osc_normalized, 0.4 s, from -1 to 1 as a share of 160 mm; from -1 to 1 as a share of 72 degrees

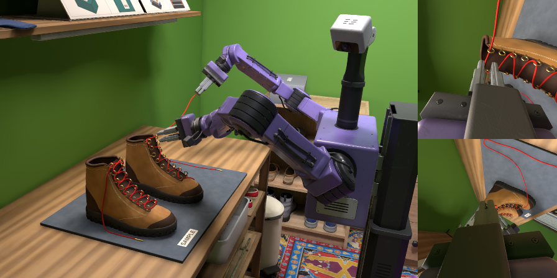R 619 -254 293, 47 59 -66, -77 -9 -63, 3. L 612 94 216, 94 -2 -34, -34 1 -94, 12. Base. Camera 58 1267 671, 30 -89 -34, -94 -33 4

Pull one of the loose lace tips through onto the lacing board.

[0.013, 0.097, -0.027, 0.000, 0.000, 0.000, 1.00, 0.000, 0.000, 0.000, 0.000, 0.000, 0.000, 0.74, 0.000, 0.000, 0.000]
